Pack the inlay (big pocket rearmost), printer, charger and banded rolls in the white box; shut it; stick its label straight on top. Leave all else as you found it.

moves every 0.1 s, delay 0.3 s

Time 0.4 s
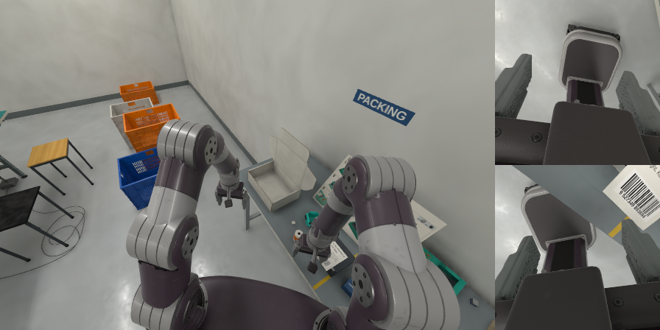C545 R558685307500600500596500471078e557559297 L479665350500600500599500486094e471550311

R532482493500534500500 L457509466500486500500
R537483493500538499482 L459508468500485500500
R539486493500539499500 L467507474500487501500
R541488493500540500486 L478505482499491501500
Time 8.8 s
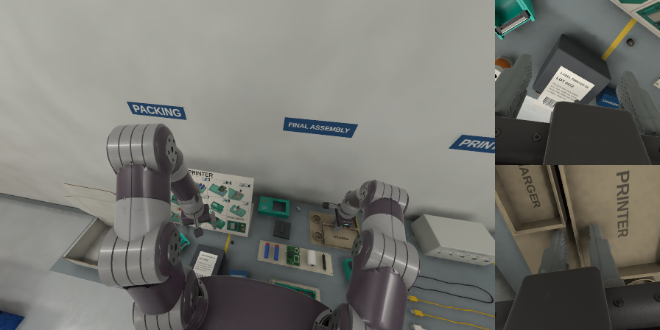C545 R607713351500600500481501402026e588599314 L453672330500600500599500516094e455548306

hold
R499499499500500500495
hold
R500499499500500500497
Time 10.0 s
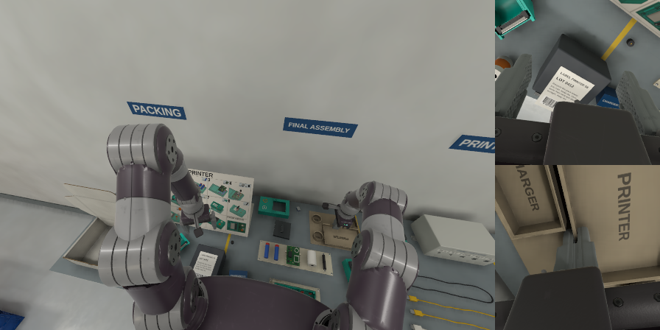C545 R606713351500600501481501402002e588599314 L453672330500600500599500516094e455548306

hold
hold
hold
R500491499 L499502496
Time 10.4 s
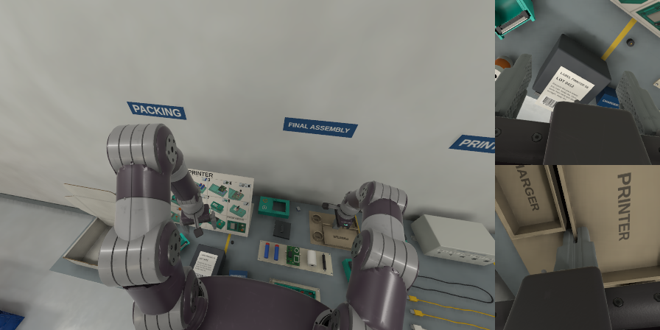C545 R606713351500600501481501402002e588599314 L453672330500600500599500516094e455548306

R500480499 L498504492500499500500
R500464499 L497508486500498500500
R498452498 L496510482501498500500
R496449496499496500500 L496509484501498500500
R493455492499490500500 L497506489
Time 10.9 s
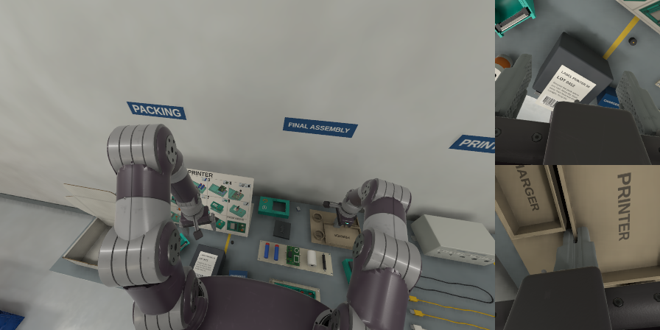C545 R607705351500600501481501402002e587592312 L452674327500600500598500518094e454549306

R489465488499480500500
R486474485499471501500
R483478481499465501500
R480478479499462500500 L500500499
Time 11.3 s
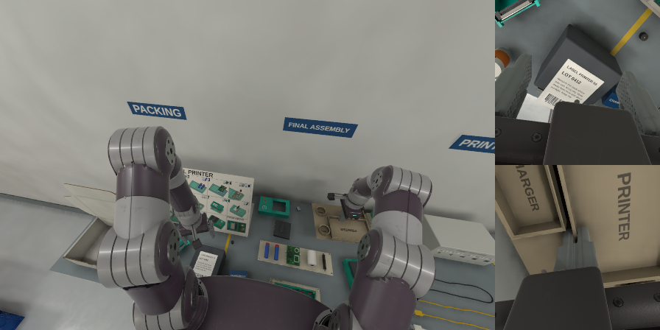C545 R604687349501600501497501400002e584576308 L452677322500600500598500520094e453551307

R478480476499460500500
R477483475499460500500
R476486475499460500500
R475489474499460500500
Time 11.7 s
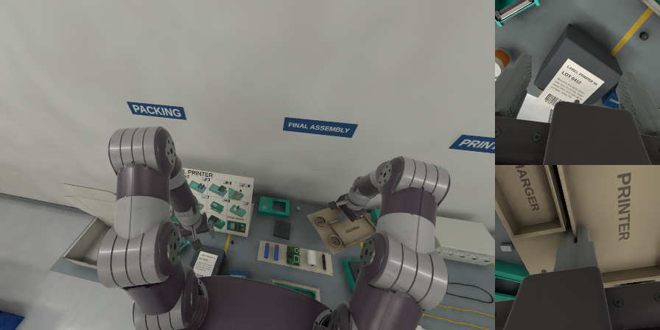C545 R597678340501600501548501413002e579565302 L452677322500600500598500520094e453551307

R475492474499460501500
R476493474499460501500
R476494474499461500500
R476494474500461500500
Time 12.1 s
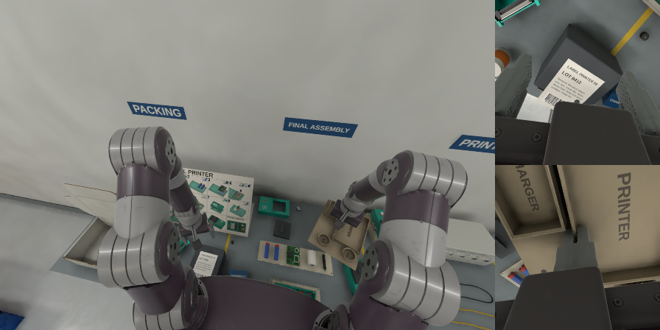C545 R587673330501600501589500454002e573556296 L452677322500600500598500520094e454551307

R476495474500460501500
R477495475499461500500
R478496476499463500500
R480496478499466500500e490491493
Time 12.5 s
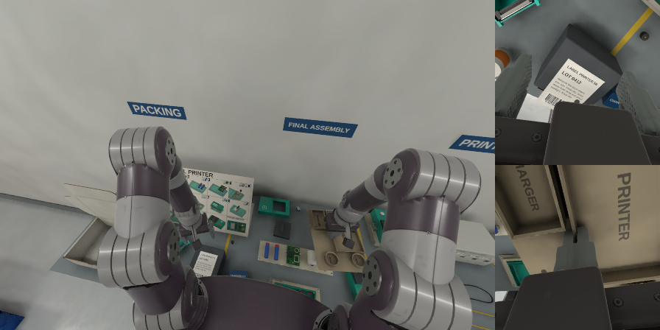C545 R577671319500600501599500510002e568551290 L452677322500600500598500520094e454551308

R484497482500472501500
R487498486500478501500
R491498490500485500500
R495498494500491500500
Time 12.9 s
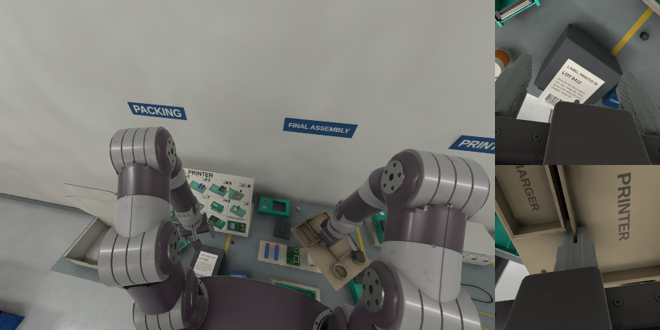C545 R568671310500600500580500559002e563548287 L452678323500600500598500520094e454552309

R498499496500496500500
hold
R500499499
hold
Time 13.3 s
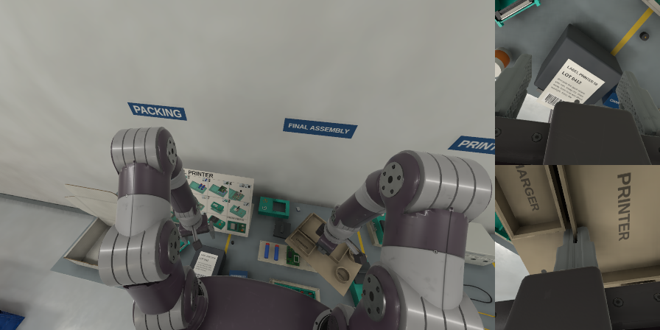C545 R566670308500600500573500569002e562547285 L452678323500600500598500520094e454552309

hold
B499503500
B497509500
B495516500
B493523500
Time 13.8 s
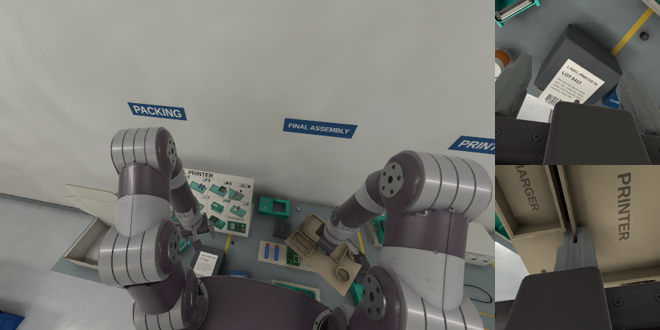C545 R566670308500600500573500568002e561547285 L451678323500600500598500520094e453552308

B492529500
B490535500
B488541499
B486546499
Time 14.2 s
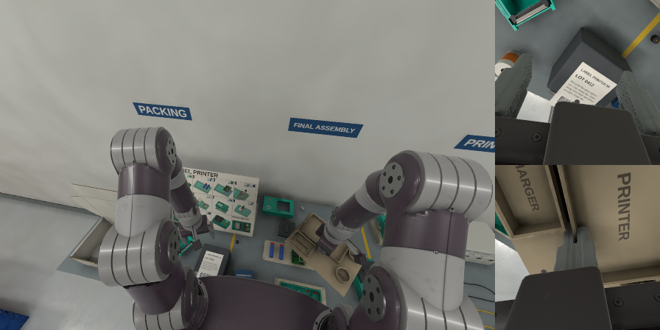C545 R566670308500600500573500568002e560547285 L451678322500600500598500520094e453552308

B485551500
B483555500
B482559500
B481563499
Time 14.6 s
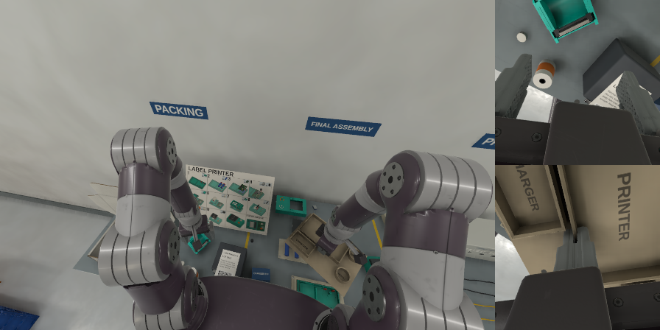C545 R566670308500600500573500568002e561547285 L452678322500600500598500520094e453552308

B481566499
B480568500
B479570500
B479571500
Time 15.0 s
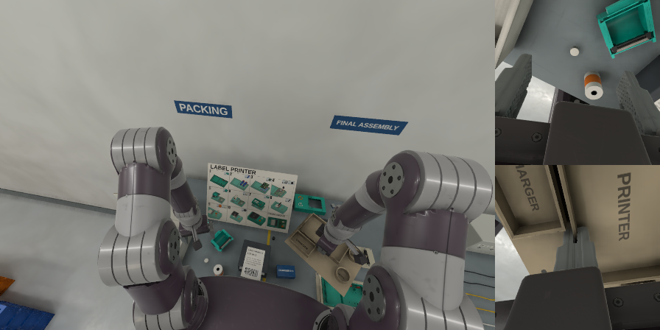C545 R566670308500600500573500568002e561547285 L452678323500600500598500520094e453552308

B479572499
B479572499
B479571499
B479569500
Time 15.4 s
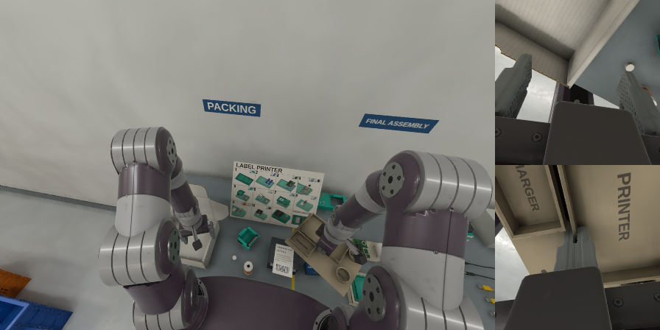C545 R566670308500600500573500568002e561547285 L452678323500600500598500520094e454552308

B479567500
B480564500
B482561500
B483558500
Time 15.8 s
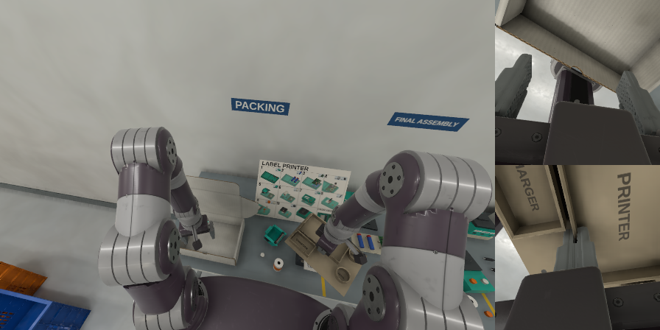C545 R566670308500600500573500568002e562547285 L452678323500600500598500520094e454552308

B484554499
B486549499
B487543500
B489538500
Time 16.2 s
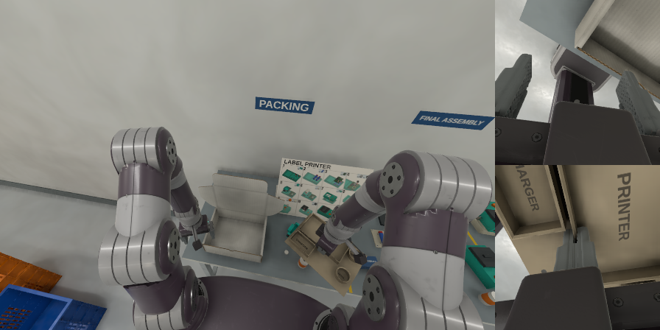C545 R566670308500600500573500568002e562547285 L452678323500600500598500520094e454552308

B490532500
B492526500
B494520500
B497513500
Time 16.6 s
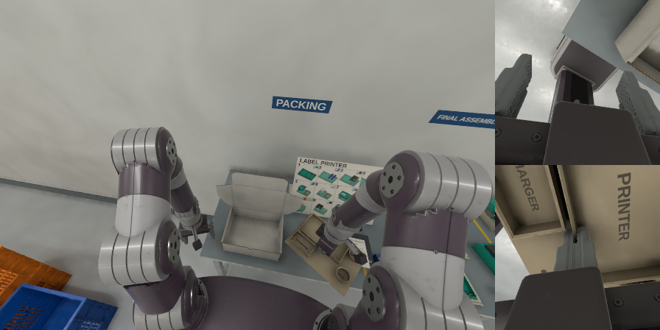C545 R567670308500600500573500568002e562547285 L452678323500600500598500520094e454552309

B498506500
hold
hold
hold
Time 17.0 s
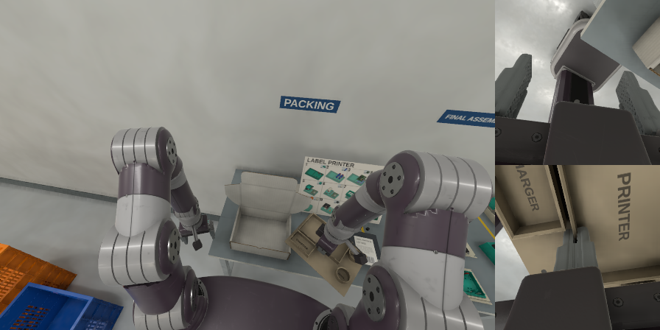C545 R567670308500600500573499568002e563547285 L453678323500600500598500520094e455552308

hold
hold
R494500502500497500500e495503496 L493499502500497500500e496502495
R487501506500494500500 L486499506500494500500
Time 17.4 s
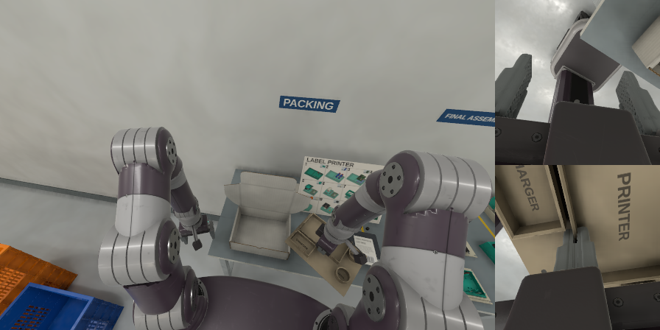C545 R566670308500600500573500568002e561547285 L452678323500600500598500520094e453552308

R475502512500489500500 L473499512500489500500
R464503518500485500500 L461499518500485500500
R454505524500482500500 L453500522500484500500
R449506527501480501500 L453500521500485500500
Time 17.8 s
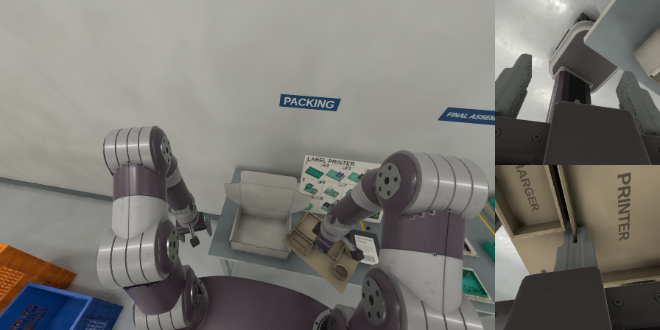C545 R561669311500600500567500575002e557547286 L446676326500600500596500528094e449551308

R448508526501481501500 L464500516500489500500
R449510526501483502500 L478499510500494501500
R450515525500485502500 L490499504500497501500
R452520525500486501500
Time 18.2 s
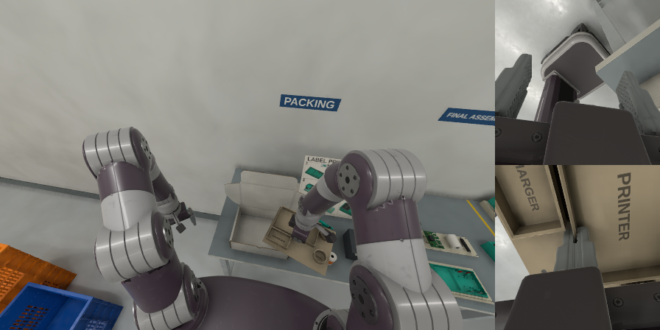C545 R541672321501600500544499590002e546551292 L429676334501600500588499547094e439554309

R457525523501489501500
R462526519501491501500
R473521514501494501500
R483514508501496501500
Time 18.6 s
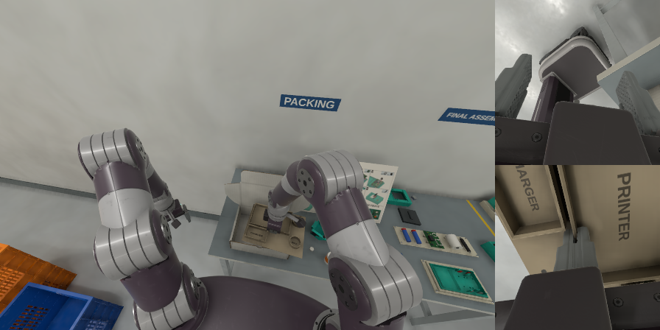C545 R521681331501600499526500597002e532561301 L426676335501600500587500550094e437555310

R493507503
hold
R500499500
hold
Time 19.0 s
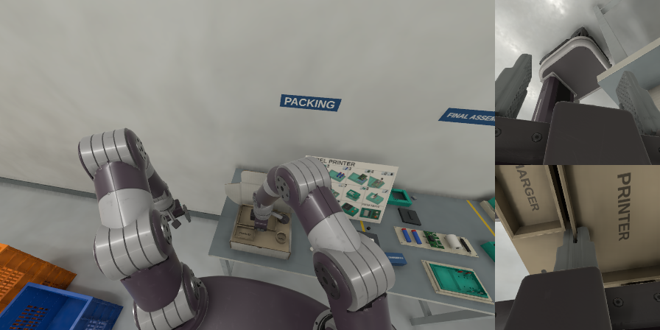C545 R513688335501600500519500598002e527569305 L426676335500600500587500550094e438554310

hold
R501499499
R502499499
R503499499 L502498499
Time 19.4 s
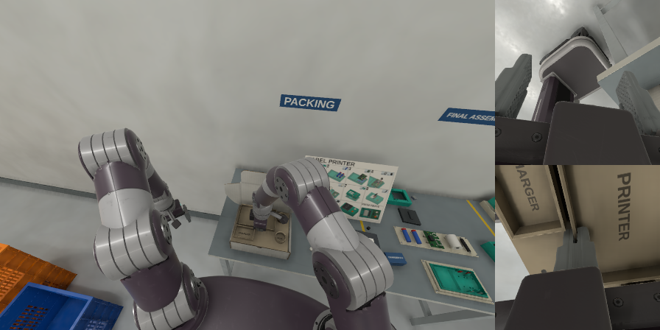C545 R512688336500600500519500598002e527569305 L426676335500600500587500550094e438555310

hold
hold
hold
R501501501
R502503502
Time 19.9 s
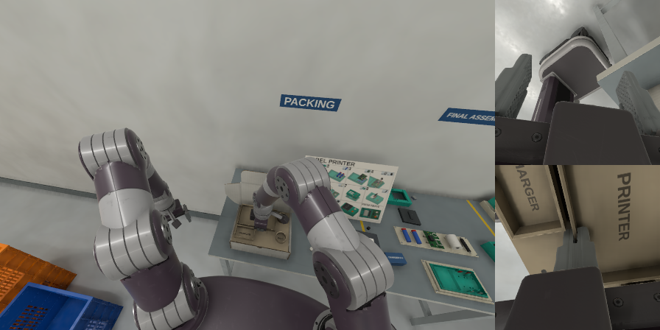C545 R513688336500600500519500598002e527569305 L426676335500600500587500550094e438554310

R503504503
R503504503500499500500
R502502502 L501499499
hold
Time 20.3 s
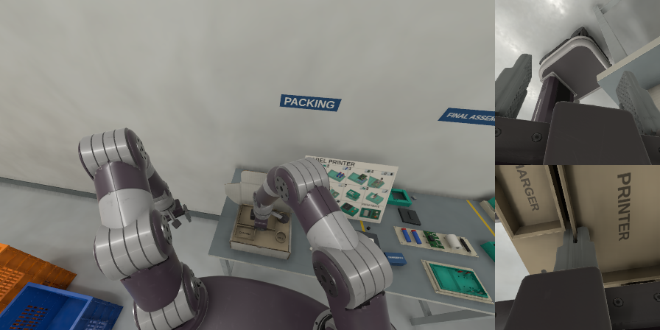C545 R513689337500600500519500598002e527570306 L426676335500600500587500550094e438554310

hold
hold
R501500499
R501502499
R501504499
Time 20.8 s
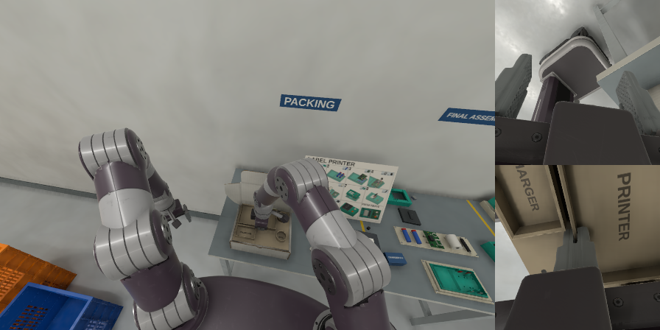C545 R514690338500600500518500598002e527571307 L426676335500600500587500550094e438554310

R501504499
R501504499
R500504499
R500504499
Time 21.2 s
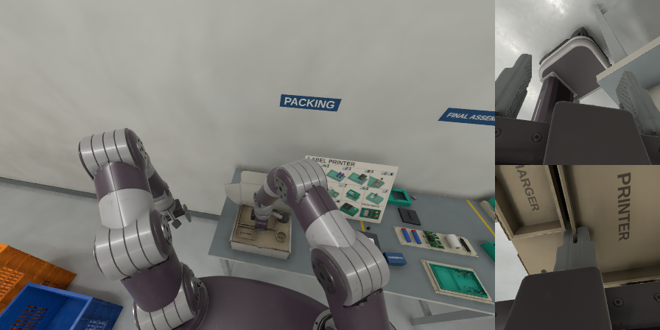C545 R514691338500600500518500598002e527572307 L426676335500600500587500550094e438554310

R501504499
hold
R501501499
hold
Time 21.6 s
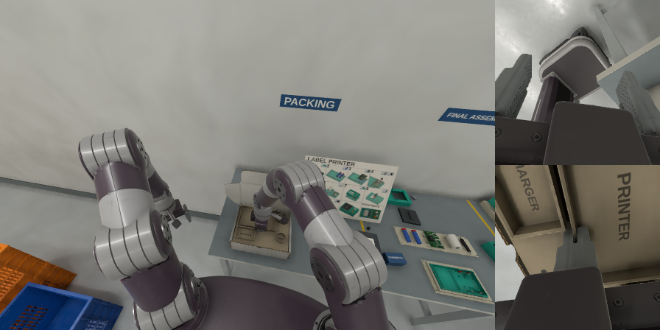C545 R514694338500600500518500598002e527574308 L426676335500600500587500550094e438554310

hold
hold
R500506499
R500514499
R501524499
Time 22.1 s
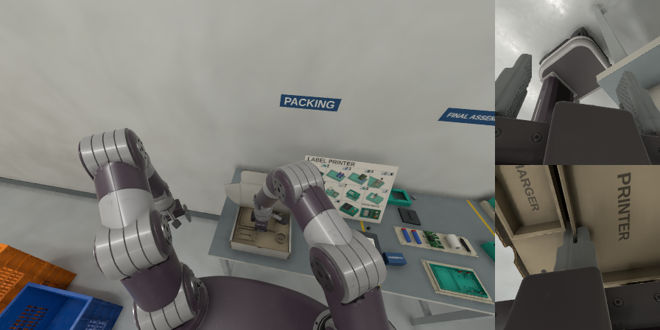C545 R514694338500600500518500598002e527574308 L426676335500600500587500550094e438554310

R501529499
R501528499
R500523500
R501516499
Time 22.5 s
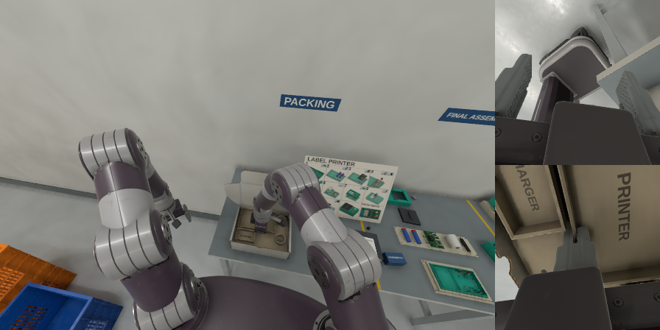C545 R514703338501600500518500598002e525582312 L426676335500600500587500550094e438554310

R501511499
R501505499
hold
hold
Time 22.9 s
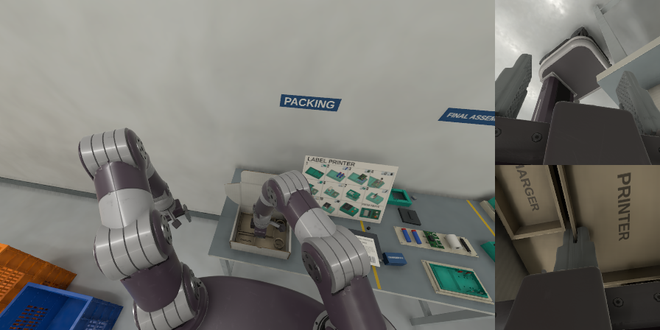C545 R514711338500600500518500598002e525589314 L426676335500600500587500550094e438554310

R501500499500500500517
hold
hold
R500499499
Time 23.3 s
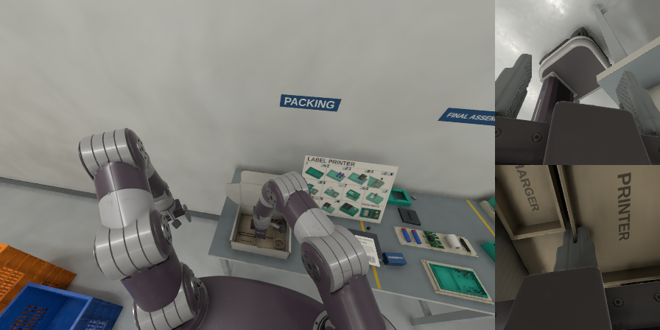C545 R514712338500600500518500598010e525589314 L426676335500600500587500550094e438554310

hold
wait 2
R501491499 L503499498501498500500
R501480499 L506499498501495500500
R501464499 L510499497500489500500
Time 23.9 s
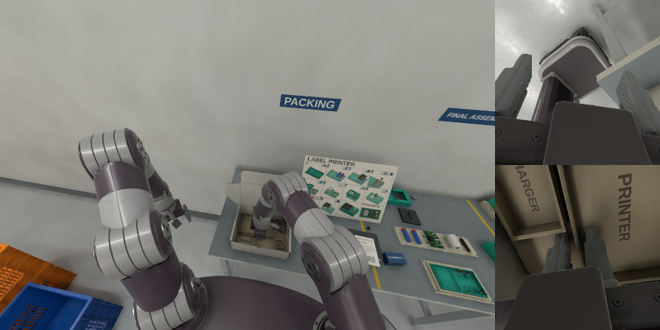C545 R514712338500600500518500598019e525590314 L426676335500600500587500550094e438554310

R502451499 L515499496500484500493
R504443498 L520499495500478500500
R508445496500503500503 L525498494500472500490
R518462492499512500500 L530499493500467500500
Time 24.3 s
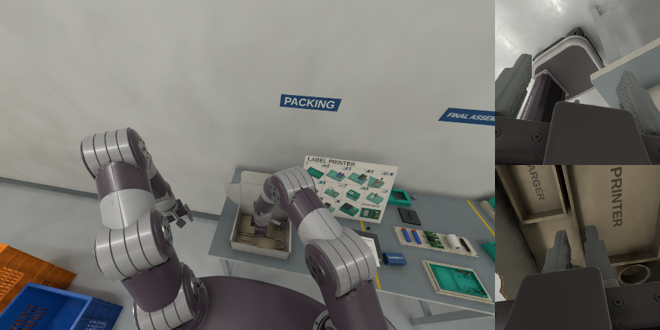C545 R514698338500600501518499598019e526578310 L430676334500600500578500562087e440554310

R528480487499523500509 L532499493500465500491
R539492483499532500500 L534499492500464500500
R546496480499537500513 L535499492500463499493
R549497479500539500500 L535499492501462499500
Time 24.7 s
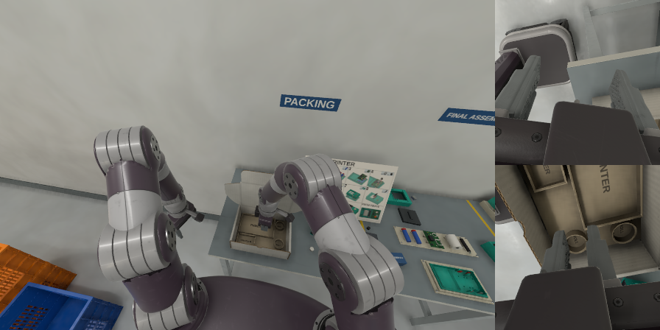C545 R521682335500600501535500594030e533564303 L441676332500600500543500590068e448552310

R548497478500540500512 L535499491501463499500
R547497479500540499500 L533499492500466499500
R546497480499540499512 L530500493500469499500
R545497481499540499500 L525500495500475499500
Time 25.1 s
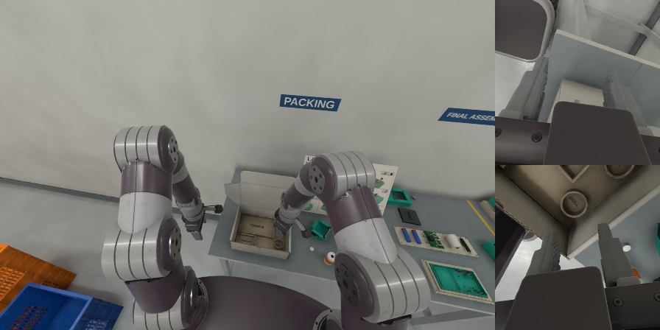C545 R540680327499600500579500561055e545559300 L455676329499600501490499600061e457551309

R545498480499540500511 L520499496500480500500
R544497481500540499500 L514499496500486500500
R543497481500540499511 L508499497500492499500
R542497481500539499500 L503499498
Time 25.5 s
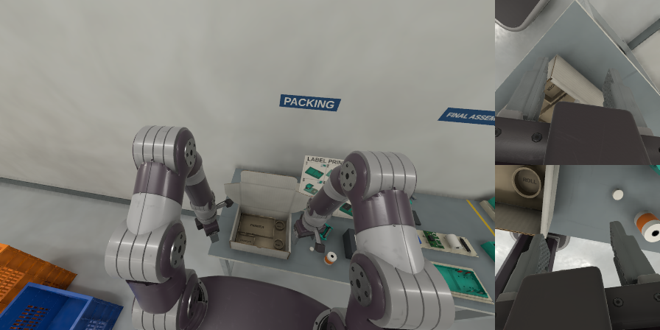C545 R559679320499600500600501508078e557556296 L466676327499600500454500589061e464551309

R542497481499539499504 L501500499500499500500
R542497481499540499500 L500500499
R542497482500540499500e529498490 Le500500499
R543497481500540499500
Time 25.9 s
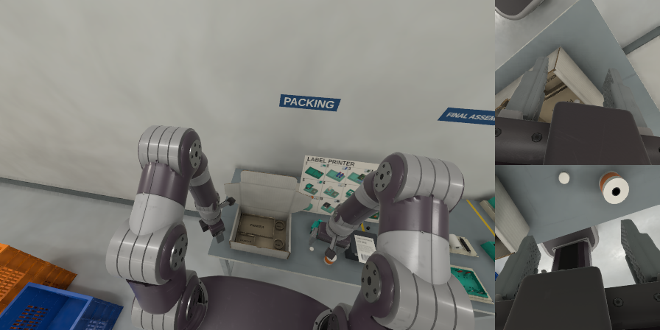C545 R576678312499600500588501452093e570554292 L468676327500600500447500585061e466551309

R543498481499540499500
R541498482499538499500
R538497483500534499500
R532497486500529499500
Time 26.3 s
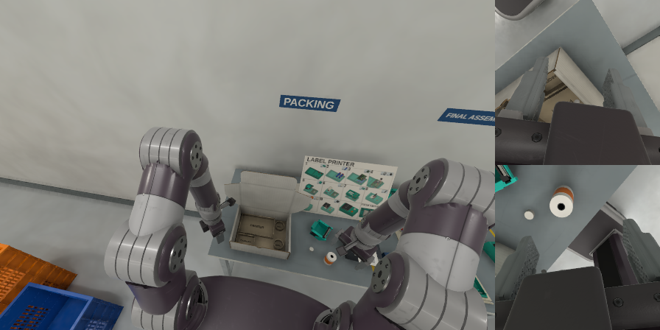C545 R594678305499600500547501412093e581554286 L468677327500600500447500585061e465552308

R525498488499523499500
R518498492499515499500
R510498495500509500500
R505499497500505500500
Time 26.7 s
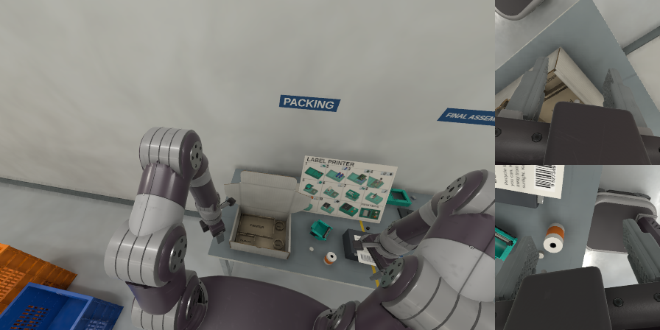C545 R608677299499600500503500400093e589555281 L468677327499600500447500585061e465552309

hold
R499499499500500499500
hold
hold
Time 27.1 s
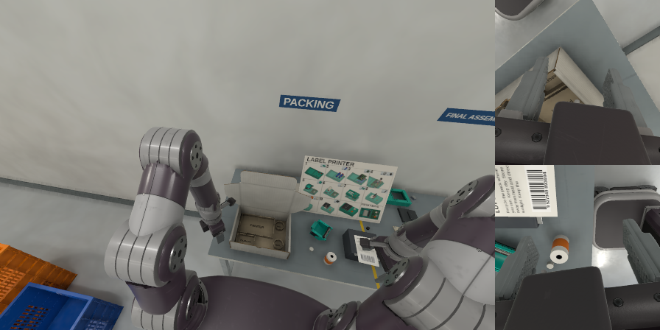C545 R610677298499600500496500400093e591555280 L468677327499600500447500585061e465552308

hold
hold
R499499499
R498499499 L498499499
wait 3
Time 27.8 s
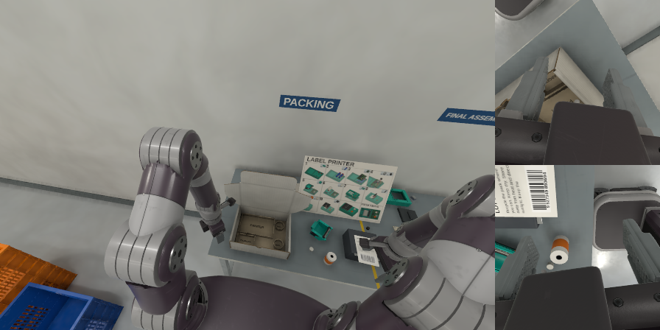C545 R610677298500600500497500400093e590555280 L468677327499600500447500585061e465552308

B500498500
B501493500
B502485500
B502477500
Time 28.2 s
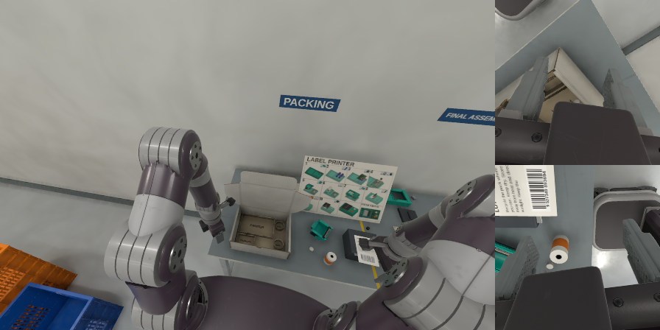C545 R610677298500600500497500400093e590555280 L468677327500600500447500585061e465552308

B503469500
B504462500
B505455501
B505449501
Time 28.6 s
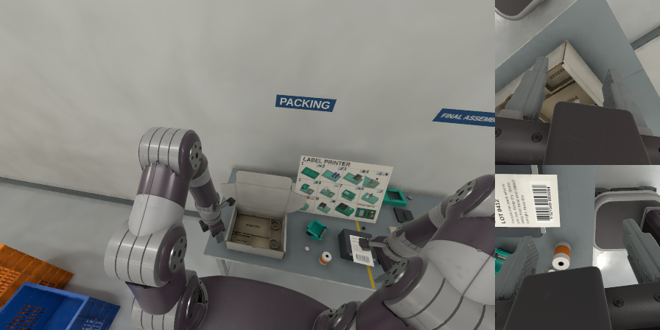C545 R610677298500600500497500400093e589555280 L468677327500600500447500585061e464552309

B506444500
B506439500
B507435501
B507431501
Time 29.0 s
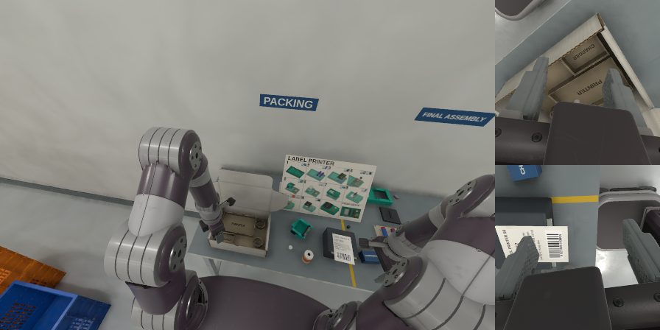C545 R610677298500600500497500400093e591555280 L468677327500600500447500585061e466552308

B507429500
B507428500
B508427500
B508427501
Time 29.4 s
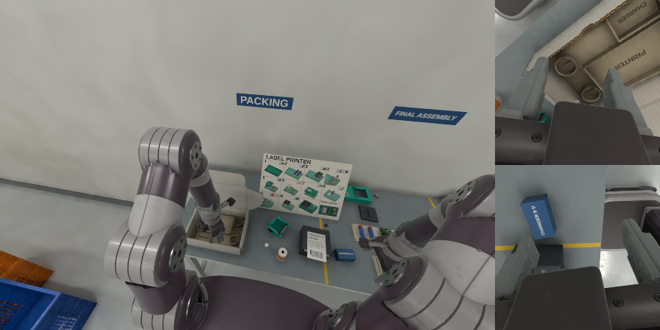C545 R610677298500600500497500400093e590555280 L468677327500600500447500585061e465552308

B508429501
B507432501
B507434500
B506438500
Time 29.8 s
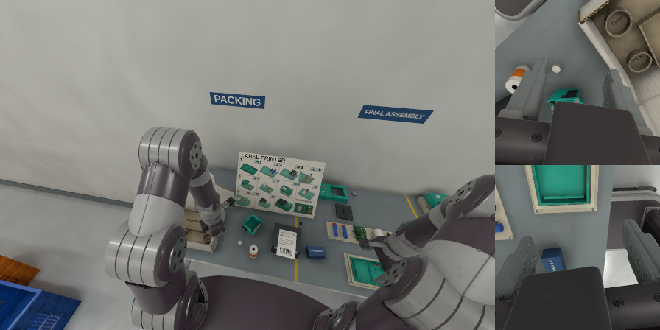C545 R610677299500600500497500400093e590555280 L467677327499600500447500585061e465552308

B506443500
B505448501
B505454501
B504461500
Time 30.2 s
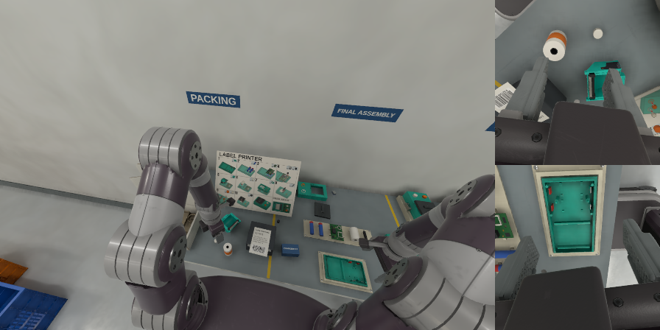C545 R609677299500600500497500400093e589555280 L467677327499600500447499585061e464552308

B503468500
B502476500
B502484500
B501492500
